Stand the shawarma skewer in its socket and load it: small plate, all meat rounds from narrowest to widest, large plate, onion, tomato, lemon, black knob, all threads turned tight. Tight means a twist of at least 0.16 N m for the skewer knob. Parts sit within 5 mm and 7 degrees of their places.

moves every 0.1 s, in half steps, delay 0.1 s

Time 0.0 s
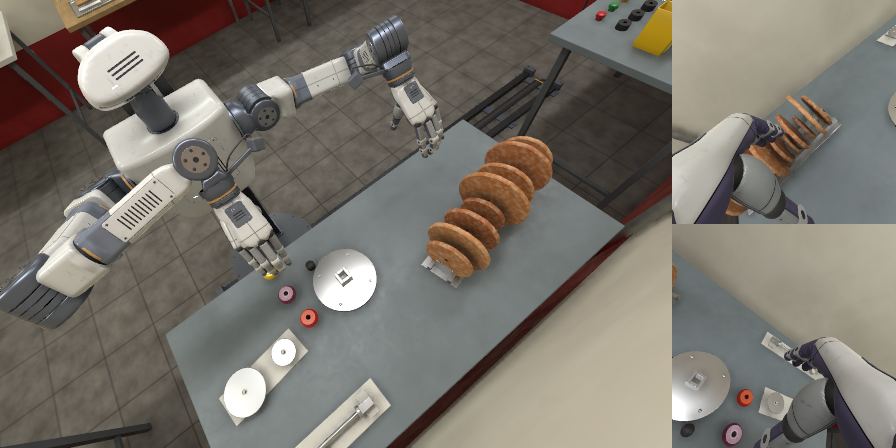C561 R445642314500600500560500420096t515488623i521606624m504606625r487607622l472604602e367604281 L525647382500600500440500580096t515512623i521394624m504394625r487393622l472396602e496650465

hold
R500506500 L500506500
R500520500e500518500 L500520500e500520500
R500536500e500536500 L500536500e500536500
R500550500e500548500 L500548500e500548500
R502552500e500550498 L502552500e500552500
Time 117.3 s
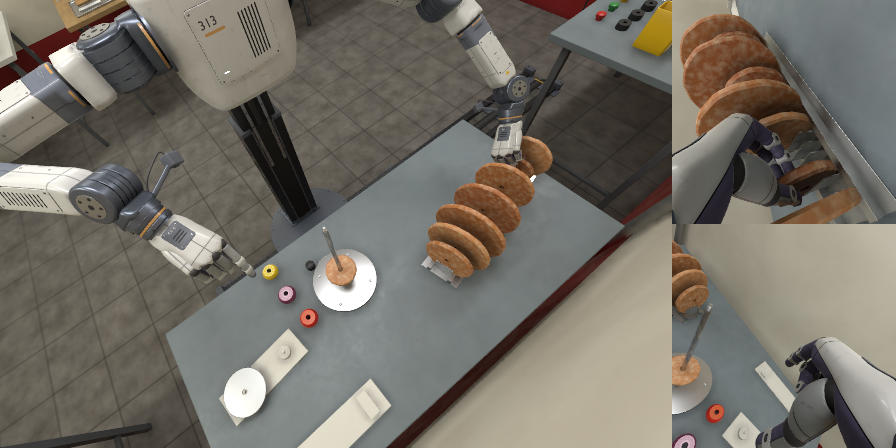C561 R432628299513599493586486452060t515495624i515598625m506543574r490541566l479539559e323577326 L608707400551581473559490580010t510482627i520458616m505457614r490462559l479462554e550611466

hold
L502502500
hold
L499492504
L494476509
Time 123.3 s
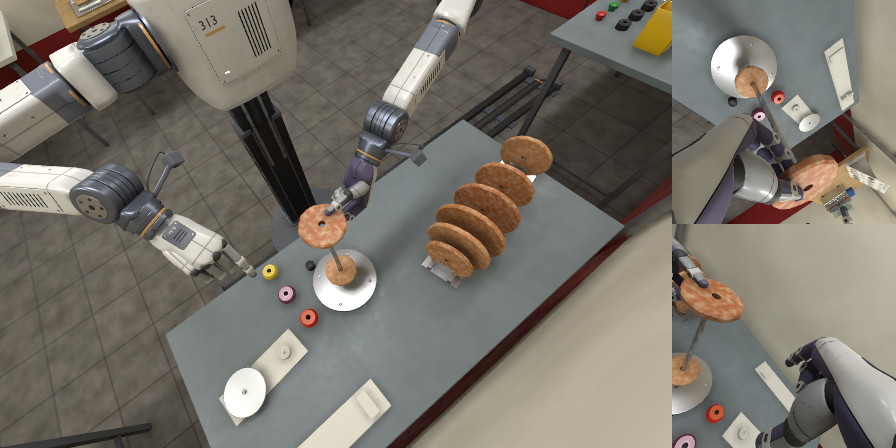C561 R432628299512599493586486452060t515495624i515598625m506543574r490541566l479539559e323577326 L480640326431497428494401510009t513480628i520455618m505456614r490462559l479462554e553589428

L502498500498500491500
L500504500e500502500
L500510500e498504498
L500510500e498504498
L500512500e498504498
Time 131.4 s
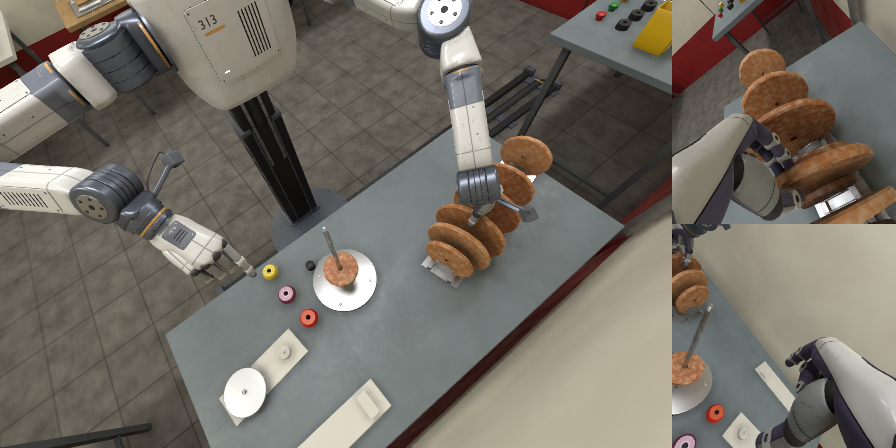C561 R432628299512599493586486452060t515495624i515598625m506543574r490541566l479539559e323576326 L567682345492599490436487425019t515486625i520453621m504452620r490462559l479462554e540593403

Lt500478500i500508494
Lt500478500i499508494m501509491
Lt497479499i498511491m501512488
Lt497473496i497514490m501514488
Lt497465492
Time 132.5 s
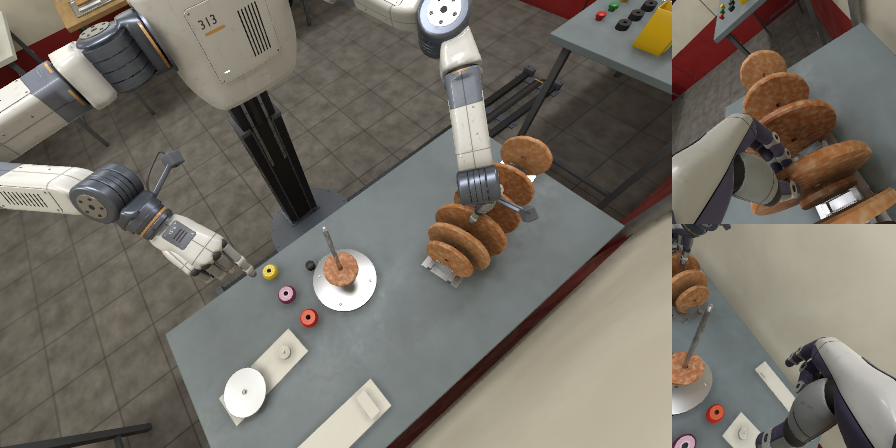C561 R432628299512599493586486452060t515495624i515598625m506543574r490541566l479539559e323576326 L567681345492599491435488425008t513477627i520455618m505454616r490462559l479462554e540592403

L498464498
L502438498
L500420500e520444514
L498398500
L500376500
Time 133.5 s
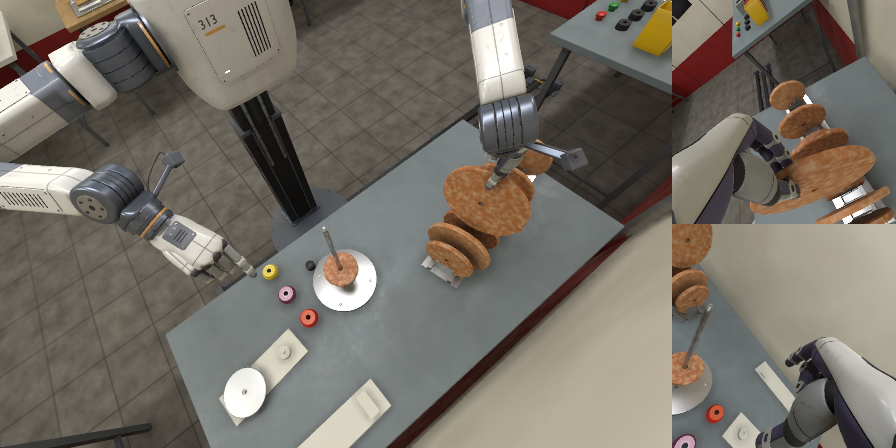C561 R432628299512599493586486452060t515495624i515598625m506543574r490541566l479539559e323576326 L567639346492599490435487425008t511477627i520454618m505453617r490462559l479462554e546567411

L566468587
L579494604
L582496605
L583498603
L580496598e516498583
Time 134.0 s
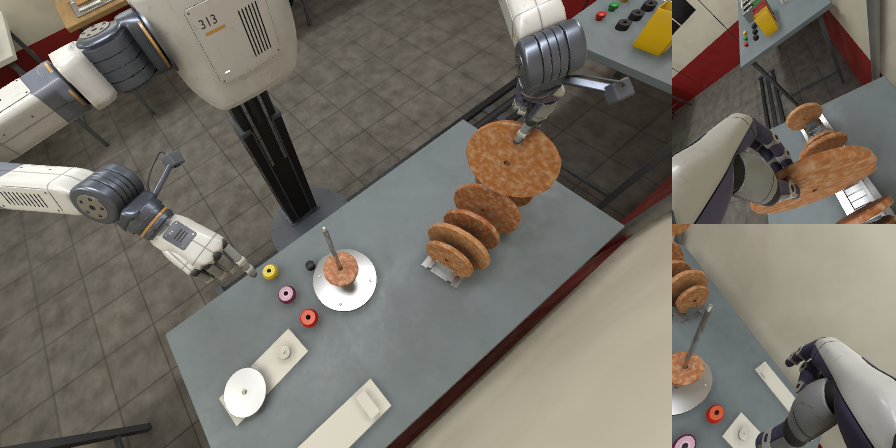C561 R433628299512599493587486452060t515495624i515598625m506543574r490541566l479539559e323576326 L584630367492599490435487425008t511477627i520454618m505453617r490462559l479462554e554562432

L582496599e510498578
L582498597
L584500595
L583500591
L570504574
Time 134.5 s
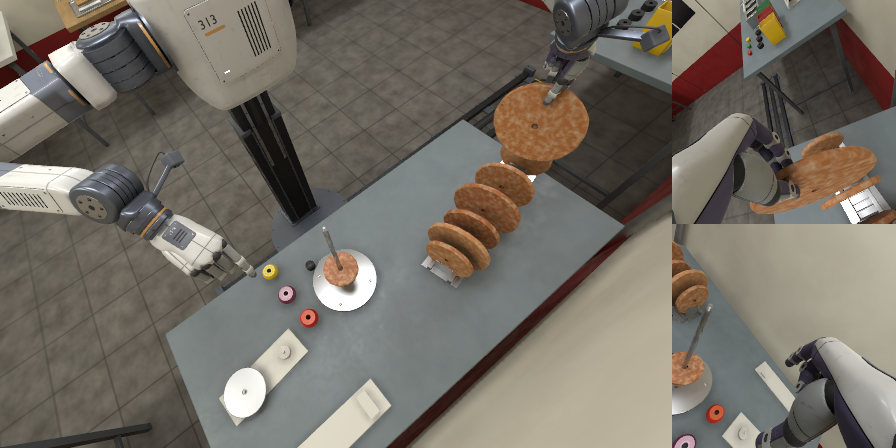C561 R432628299513599493586486452060t515495624i515598625m506543574r490541566l479539559e323576326 L606631392492599490435487425008t511477627i520454618m505453617r490462559l479462554e557563451

L551508551
L524504523
L507498507
hold
L498496500
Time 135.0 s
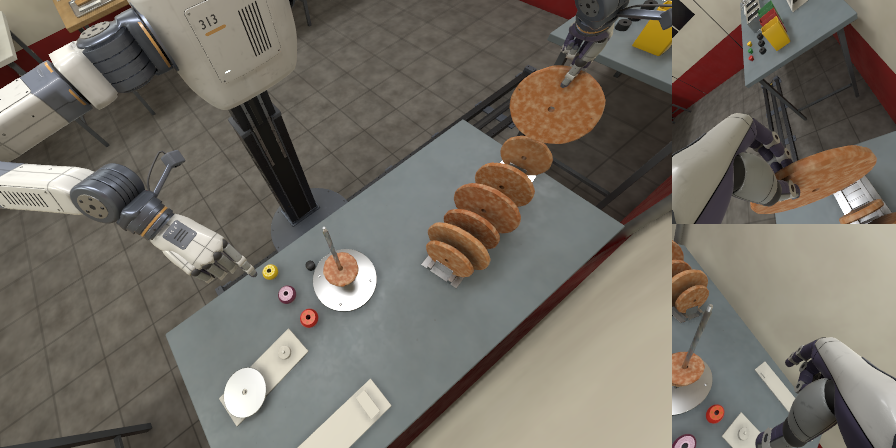C561 R433628299512599493586486452060t515495624i515598625m506543574r490541566l479539559e323576326 L617632403492599490435487425008t511477627i520454618m505453617r490462559l479462554e558565457

hold
hold
L499512496507496493500
L497530493515494489500
L497556493512494490500
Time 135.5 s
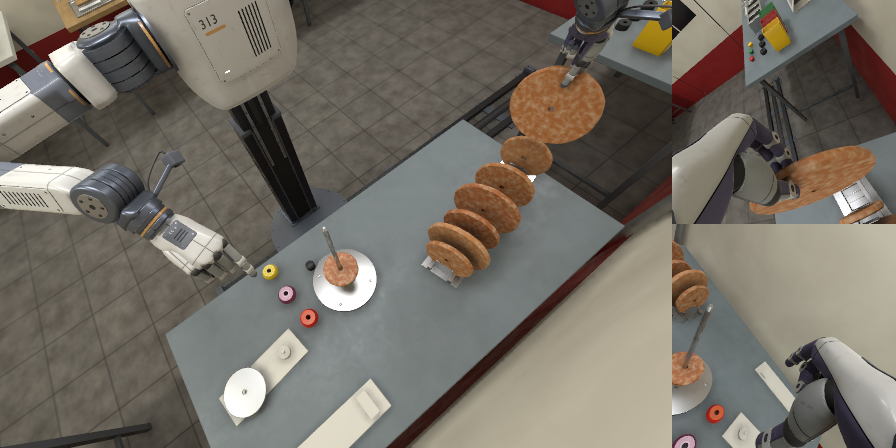C561 R433628299512599493587486452060t515495624i515598625m506543574r490541566l479539559e323576326 L617633403494599492436490424008t511477627i520454618m505453617r490462559l479462554e558566455

L498576498
L498586502
L500586502e500532480
L500584502e501534474
L498582500e500538471
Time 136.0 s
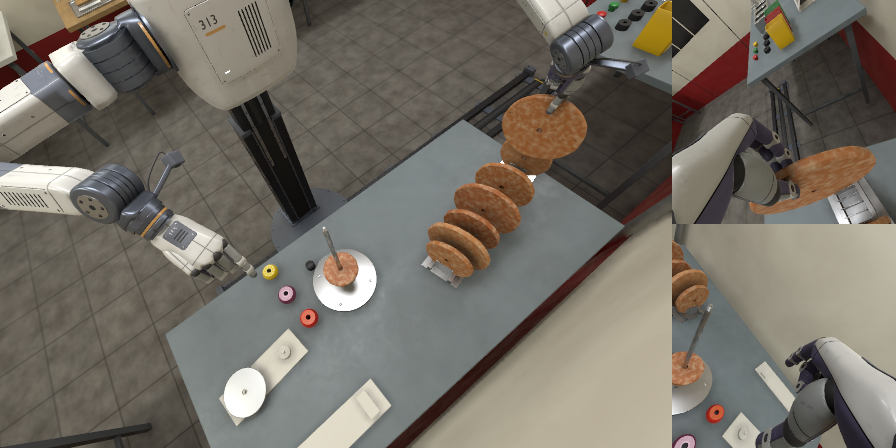C561 R433628299512599493587486452060t515495624i515598625m506543574r490541566l479539559e323576326 L617653403498600497438497422008t511477627i520454618m505453617r490462559l479462554e558573448

L496572499
L498558500
L500532502
hold
hold
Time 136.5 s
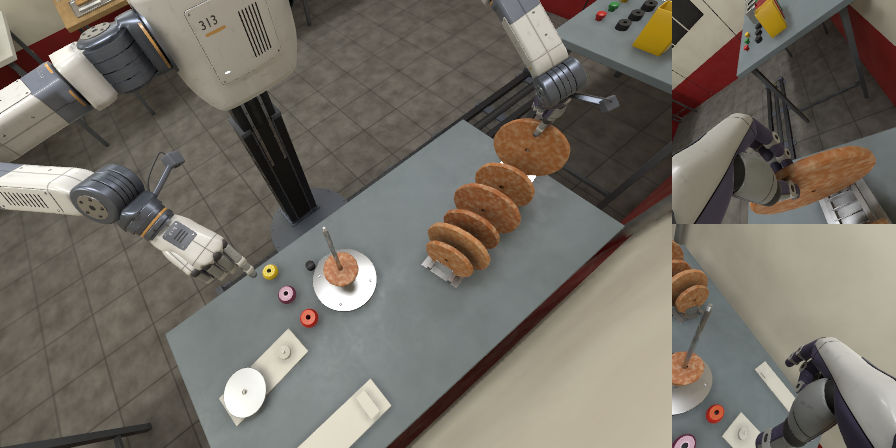C561 R433628299512599493586486452060t515495624i515598625m506543574r490541566l479539559e323576326 L617670403498600497438497422008t511477627i520454618m505453617r490462559l479462554e558582443

hold
hold
hold
hold
L498500500
L498506500
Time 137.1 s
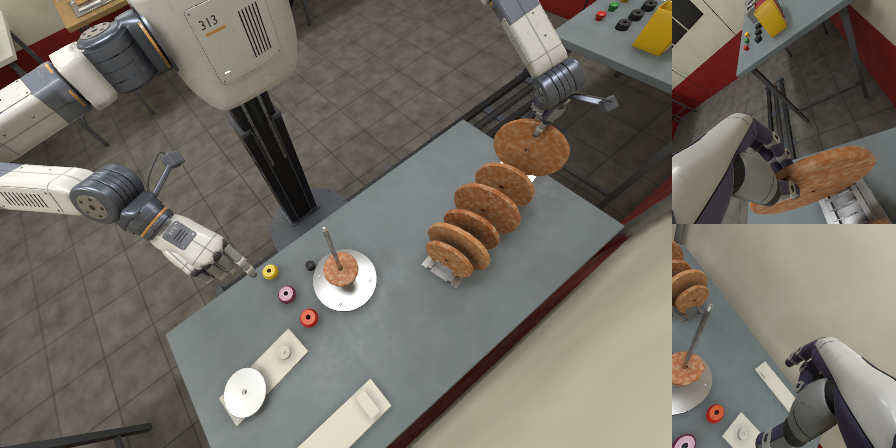C561 R433628299512599493586486452060t515495624i515598625m506543574r490541566l479539559e323576326 L617670403498600497438497422008t511477627i520454618m505453617r490462559l479462554e558582443

L498510500
L500508500
L500508500
L500508500
L500496500
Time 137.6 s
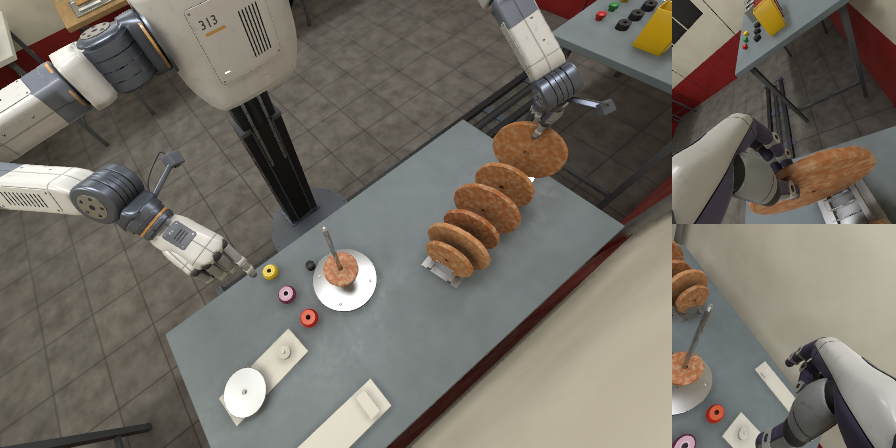C561 R432628299512599493586486452060t515495624i515598625m506543574r490541566l479539559e323576326 L617673403498600497438497422008t511477627i520454618m505453617r490462559l479462554e557583442

L500494500
hold
L498496502
hold
hold
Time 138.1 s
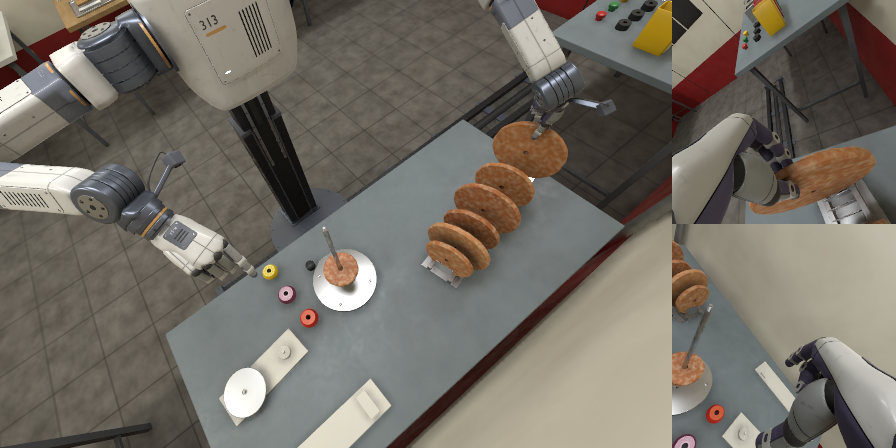C561 R433628299512599493587486452060t515495624i515598625m506543574r490541566l479539559e323576326 L617673403498600497438497422008t510477627i520454618m505453617r490462559l479462554e557583442

hold
L502498500
L502500502500502500500
L501502504
hold
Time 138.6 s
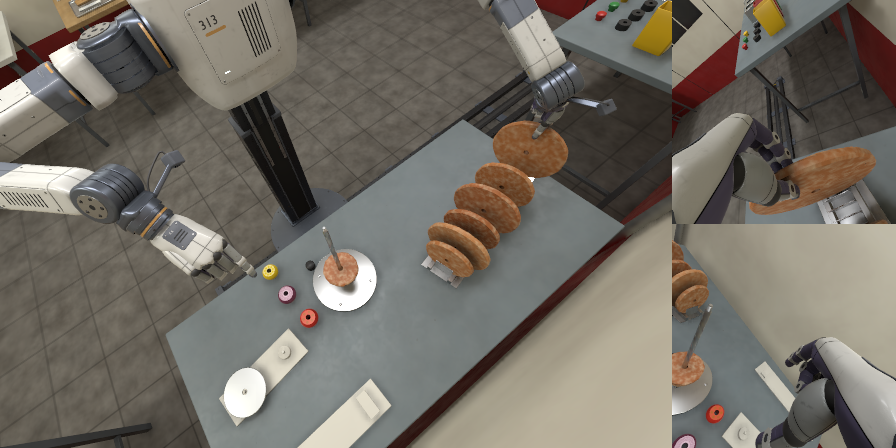C561 R432628299512599493586486452060t515495624i515598625m506543574r490541566l479539559e323576326 L617672403498600497437497422008t510477627i520454618m505453617r490462559l479462554e557583442

L502506502
L500510500
L500498500
hold
hold
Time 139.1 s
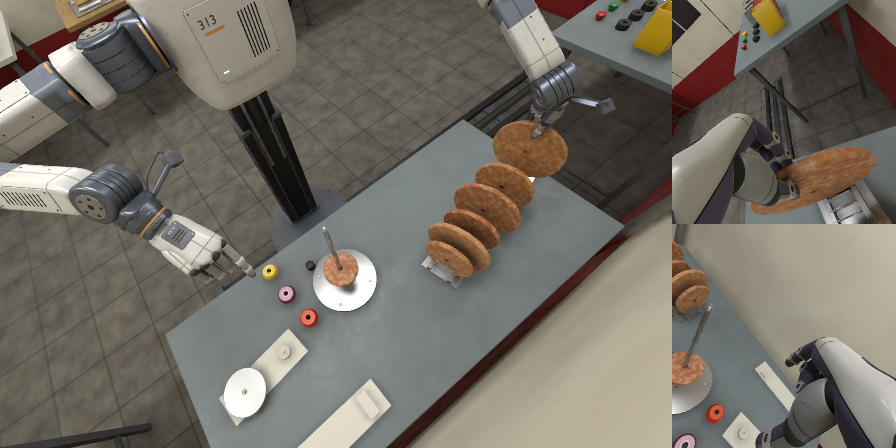C561 R432628299513599493586486452060t515495624i515598625m506543574r490541566l479539559e323576326 L617672403498600497437496423008t510477627i520455618m505453617r490462559l479462554e557583442

hold
hold
hold
hold
L500500500
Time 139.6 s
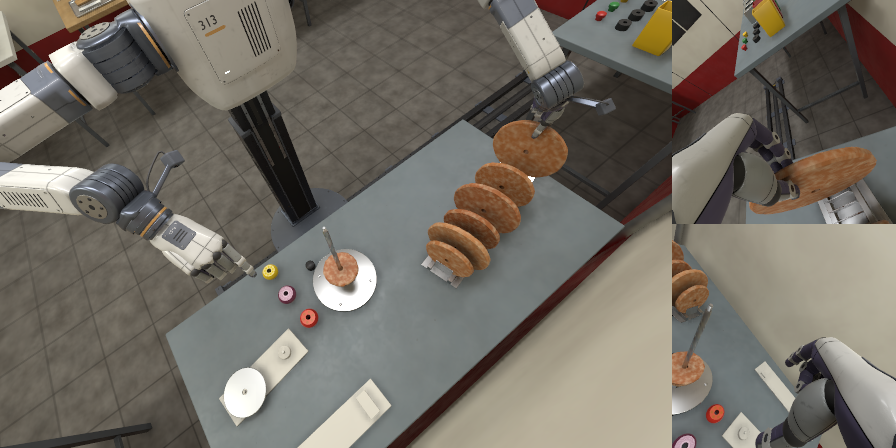C561 R432628299512599493586486452060t515495624i515598625m506543574r490541566l479539559e323576326 L618673403498600497437497422008t510477627i520455618m505453617r490462559l479462554e557583443

L498502500
hold
L496502497500500502500
hold
L499502496
L499502496
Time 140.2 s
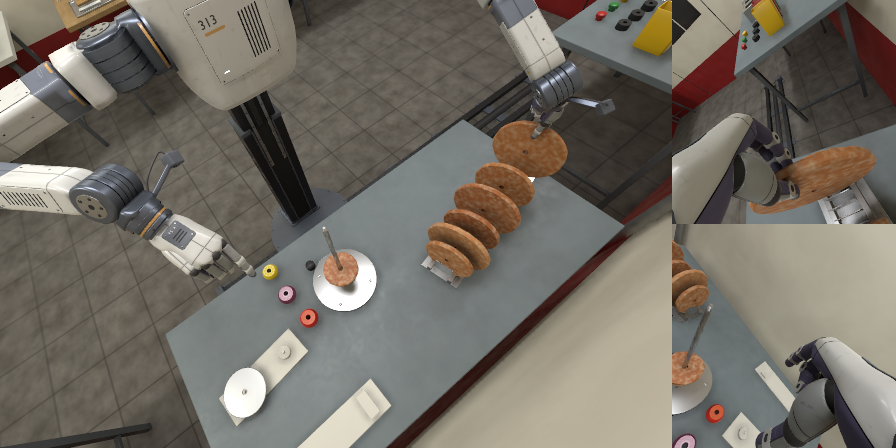C561 R432628299513599493586486452060t515495624i515598625m506543574r490541566l479539559e323576326 L617673403497600497437496422008t510477627i520455618m505453617r490462559l479462554e557583442

L499498496
L496494497
L494494499
L496498499
L500504500
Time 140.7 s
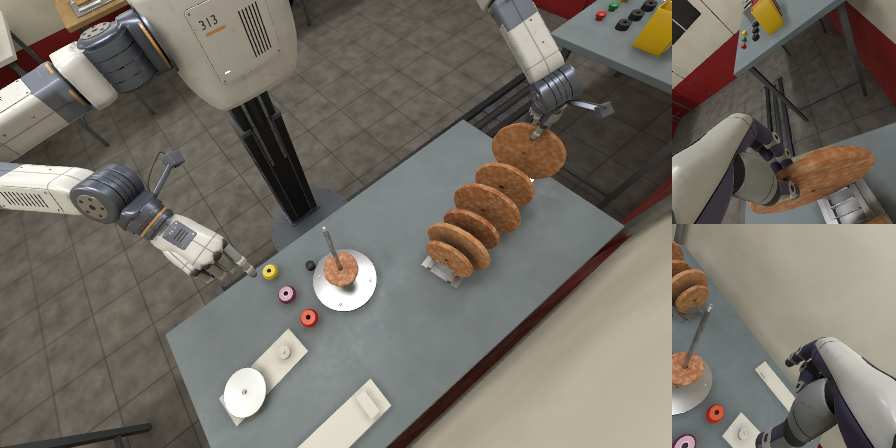C561 R432628299512599493586486452060t515495624i515598625m506543574r490541566l479539559e323576326 L616673402497600497437496422008t510477627i520454618m505453617r490462559l479462554e557584442

L500508500
L500508500
L500508500
L500508500
L500510500
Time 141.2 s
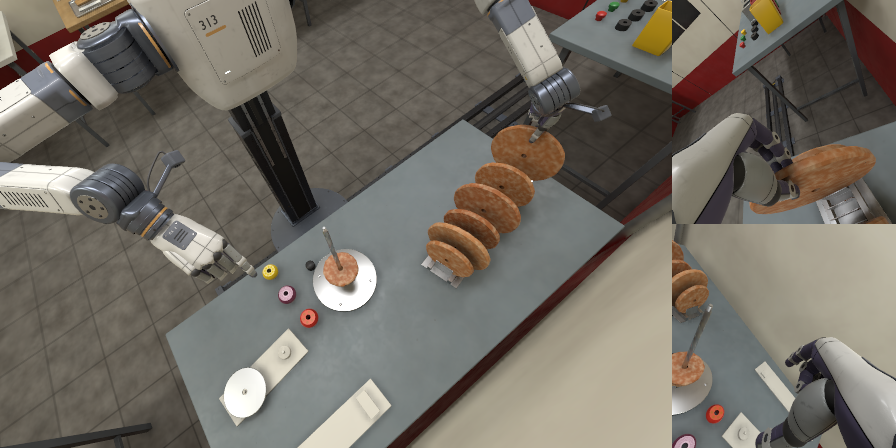C561 R433628299512599493586486452060t515495624i515598625m506543574r490541566l479539559e323576326 L617676402498600497437496422008t510477627i520454618m505453617r490462559l479462554e557585441

L500510500
L498508500
L498508500
L500508502
L500508502
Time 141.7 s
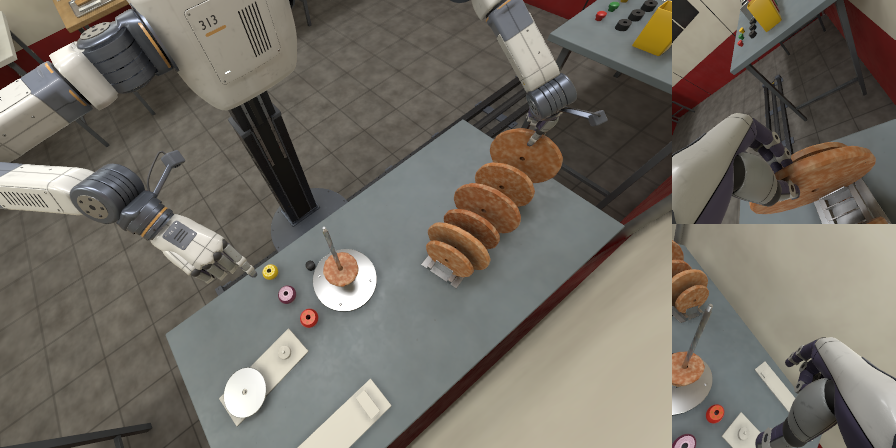C561 R433628299512599493586486452060t515495624i515598625m506543574r490541566l479539559e323576326 L617679402498600497437496422008t510477627i520454618m505453617r490462559l479462554e557587439

L500506500
L498504500
hold
hold
hold
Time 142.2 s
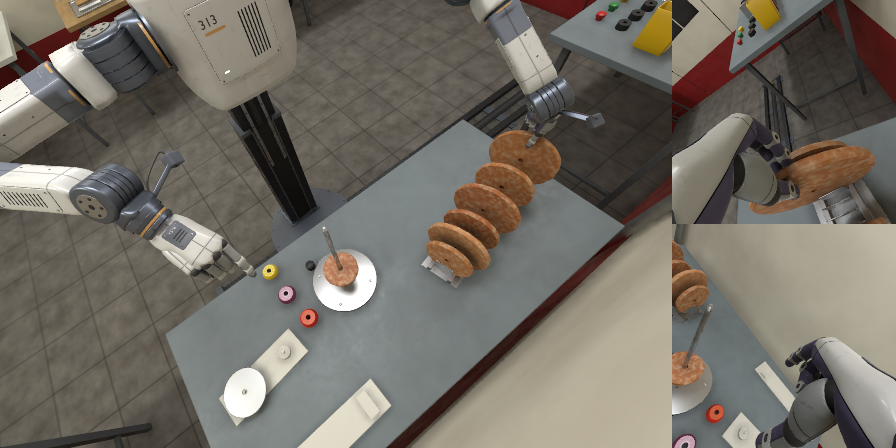C561 R432628299513599493586486452060t515495624i515598625m506543574r490541566l479539559e323576326 L617681402498600497437496422008t510477627i520454618m505453617r490462559l479462554e556588439

Lt503514499i500496503m500497503
Lt508523498i500495504m500495505
Lt512524497i500495504m499494506
L500504500t507514497i500498501m499496503
Lt498501498i500502499m500502499
Lt494492500
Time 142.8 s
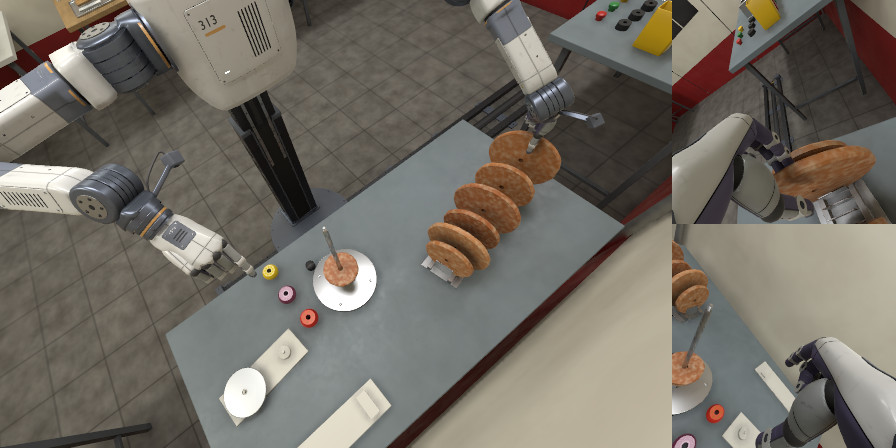C561 R432628299512599493586486452060t515495624i515598625m506543574r490541566l479539559e323576326 L617681403497600497437496422035t521499625i520450622m504448622r490462559l479462554e556589439

Lt495489500m501503498
Lt498491500i500501500m500502499
Lt500494500
hold
Lt500498500
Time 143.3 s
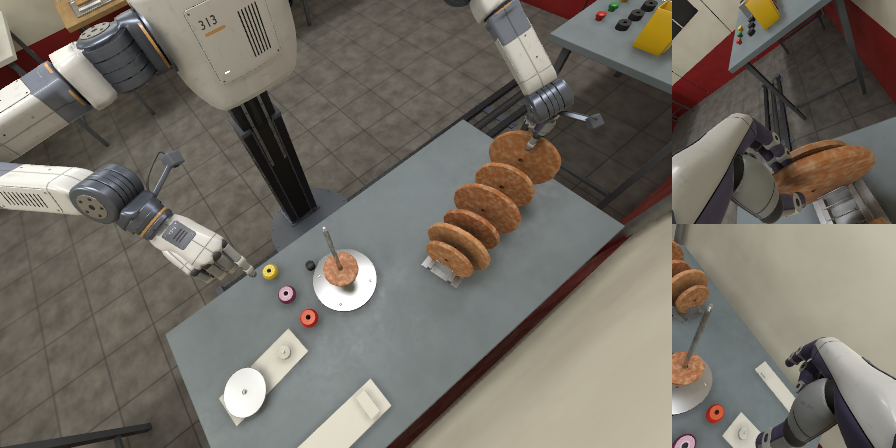C561 R432628299512599493586486452060t515495624i515598625m506543574r490541566l479539559e323576326 L617681402497600497437496422021t515488624i520452621m504452620r490462559l479462554e556589439

hold
hold
L500482500
L500464500
L500456500
L500456500500498500500
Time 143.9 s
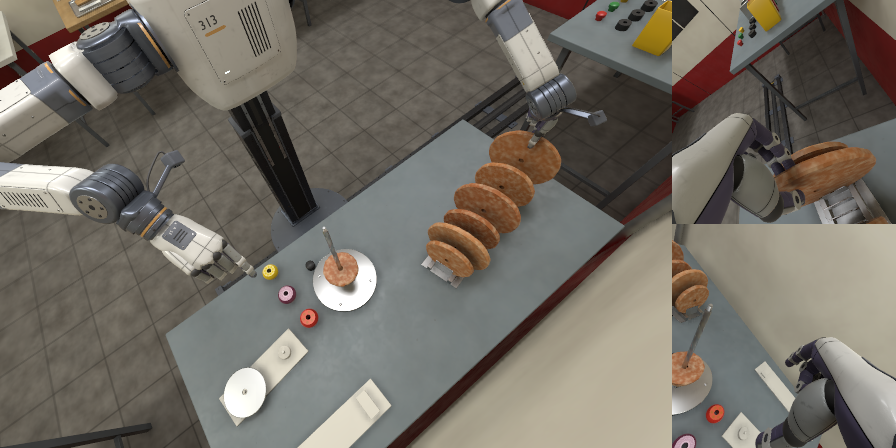C561 R432628299512599493586486452060t515495624i515598625m506543574r490541566l479539559e323576326 L617678402497600497437496422019t515486624i520452621m504452620r490462559l479462554e557586440

L498450498498488498500
L495450495497476495500
L488458487495458493500
L480470479494446491500
L471480472493440493500
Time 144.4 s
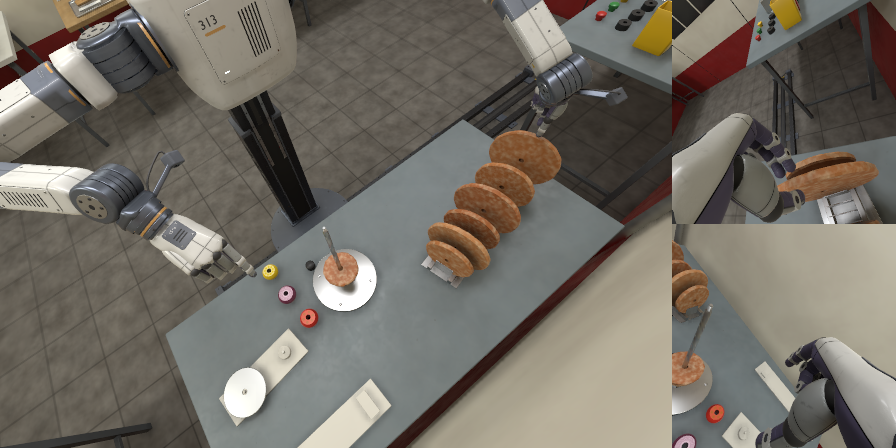C561 R432628299512599493586486452060t515495624i515598625m506543574r490541566l479539559e323576326 L616666401501600494451496413019t515486624i520452621m504452620r490462559l479462554e557581442

L468486467491438492500
L467492464491438494500
L463494462491438494500
L460498457491438496500
L460500455490438498500
